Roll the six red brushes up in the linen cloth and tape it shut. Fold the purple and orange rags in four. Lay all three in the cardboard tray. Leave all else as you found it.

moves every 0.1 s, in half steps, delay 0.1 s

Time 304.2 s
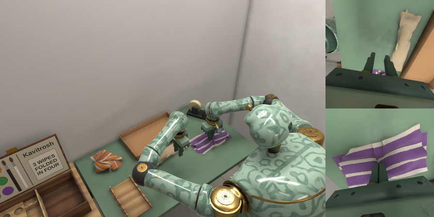C540 R564772505500600500411500453011e636712509 L517750461500600500445500584027e481705398

R500502500500500500504
R500502500500500500509
hold
R502502501500500500505
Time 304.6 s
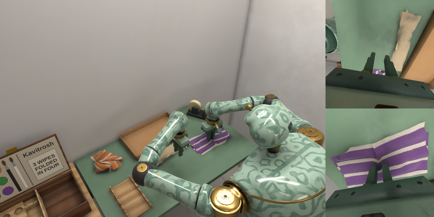C540 R564772505500600500412500453015e636712509 L517750461500600500445500584027e481705398

hold
R500502500500500500505
hold
R502502501500500500505
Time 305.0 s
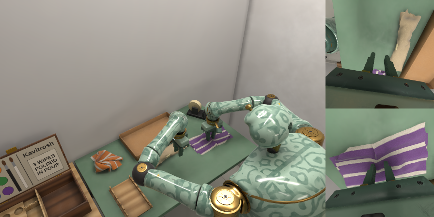C540 R564772505500600500412500453024e636712509 L517750461500600500445500584027e481705398

hold
R502502501500500500505
hold
R499500502
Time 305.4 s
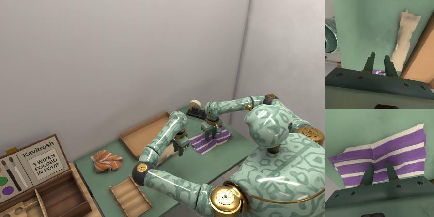C540 R564772505500600500412500453033e636712509 L517750461500600500445500584027e481705398

R500488500
R502474501e502492501
R503466499
R501466498
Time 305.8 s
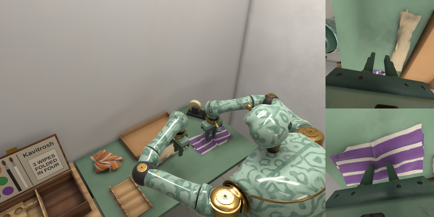C540 R564768505500600500412500453034e636710509 L517750461500600500445500584027e481705398

R501466498
R500468500
R500480500
R501492498
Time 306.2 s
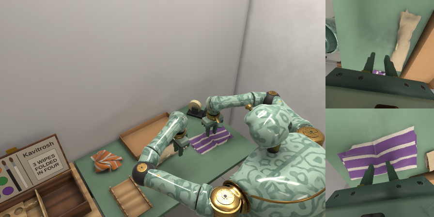C540 R564762505500600500412500453034e636706509 L517750461500600500445500584027e481705398

R501498498
hold
R504500500
R520500508
R538500518499500502496
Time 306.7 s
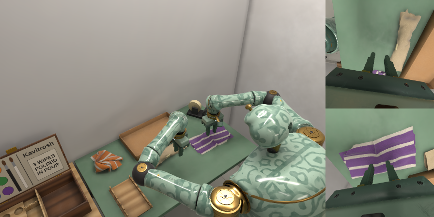C540 R565761505500600500412500453034e638706509 L517750461500600500445500584027e481705398

R546500520498500504500
R548502521498500504496
R548502521499498502500
R550502521499498502500
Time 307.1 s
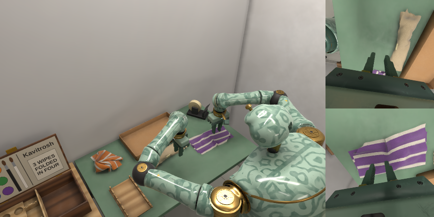C540 R575762510498600499412497453028e650707510 L517750461500600500445500584027e481705398

R548502521
R543504520499500502500
R536512514
R527518509500500500497
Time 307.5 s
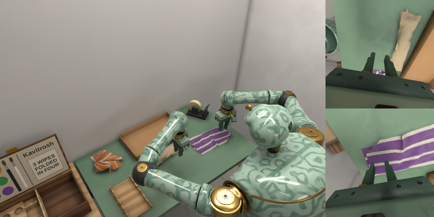C540 R584763515496600498412496453028e659708509 L517750461500600500445500584027e481705398

R521522507500500500497
R518522505500500500497
R512512504
R504504500
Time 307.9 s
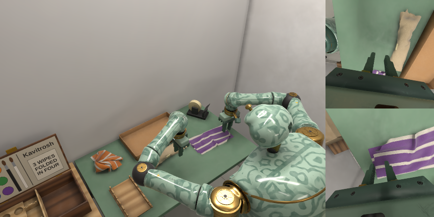C540 R589768516496600498412496453026e663711509 L517750461500600500445500584027e481705398

hold
hold
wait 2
R500506500
R498514499
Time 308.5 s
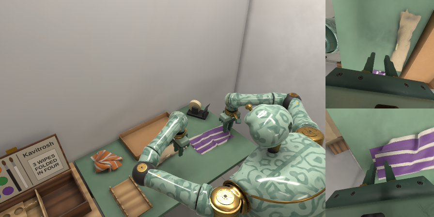C540 R589768516496600498412496453025e663711508 L517750461500600500445500584027e481705398

R499516497
R501514498
R501512498
R500508500
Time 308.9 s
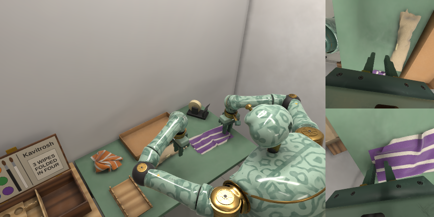C540 R589772516496600498412496453025e663713508 L517750461500600500445500584027e481705398

hold
hold
R498504499500500500496
R497504496500500500490
R497504496500500500497
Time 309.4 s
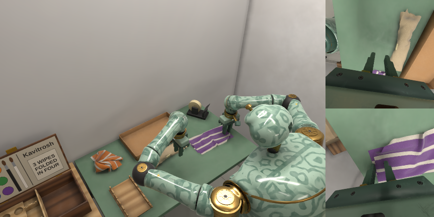C540 R588772516496600499412496453015e662713508 L517750461500600500445500584027e481705398

R497502496498500499492
R497504496498500499496
R497504496
R499502497500500500497
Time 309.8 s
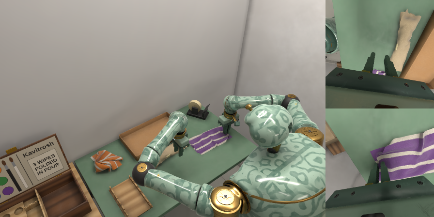C540 R588772516496600498412496453014e661713508 L517750461500600500445500584027e481705398

R496504498500500500493
R496504498500500500497
R497502496500500500497
R497502496500500500497
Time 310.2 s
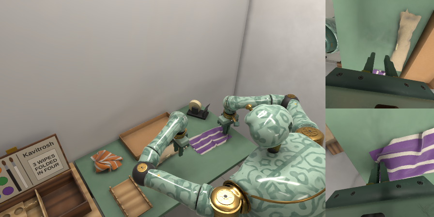C540 R587772515496600499412496453007e661713509 L517750461500600500445500584027e481705398

R497504496500500500506
hold
R499502497498500499497
hold
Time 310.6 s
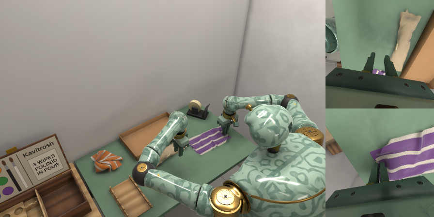C540 R586772515496600499412496453003e660713509 L517750461500600500445500584027e481705398

hold
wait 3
R499504497
hold
hold
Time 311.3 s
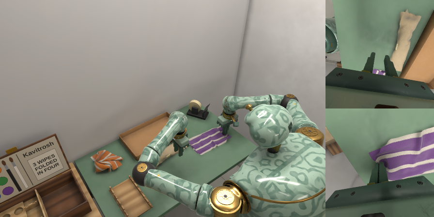C540 R586772515496600498412496453001e660713509 L517750461500600500445500584027e481705398

hold
R499494497 L491496491
R497486496501500498500 L482494484
R496480495 L479492480
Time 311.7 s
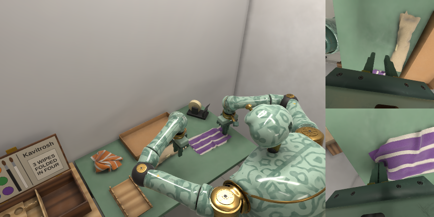C540 R586771515497600498412497453001e659712509 L515749459500600500445500584027e480705396

R497480496501500498500 L479492480
R498480499502500496500 L479494480
R496480498 L479494480
R496478495501500498500 L479494480
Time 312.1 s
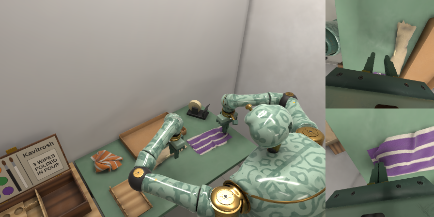C540 R585766514499600499412499453001e658709509 L510748455500600500445500584027e477704390

R497480496501500498500 L482494482
R499488497501500498500 L488496489
L496498495
hold
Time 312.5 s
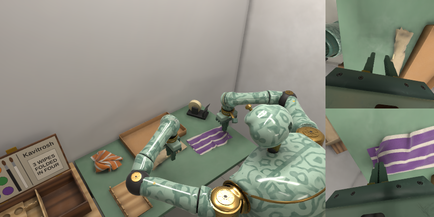C540 R584764514500600500412500453001e657708510 L507747453500600500445500584027e476704387

hold
hold
hold
hold
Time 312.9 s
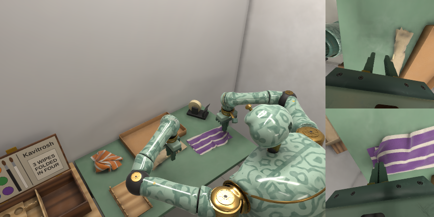C540 R584764514500600500412500453001e657708510 L507747453500600500445500584027e476704387

hold
hold
hold
hold
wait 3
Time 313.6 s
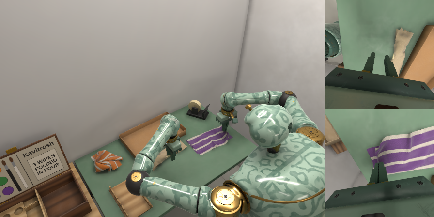C540 R584764514500600500412500453001e657708510 L507747453500600500445500584027e476704387

hold
hold
hold
hold
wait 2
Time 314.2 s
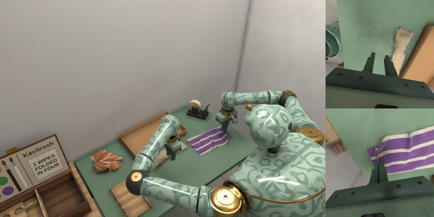C540 R584764514500600500412500453001e657708510 L507747453500600500445500584027e476704387

hold
hold
hold
hold
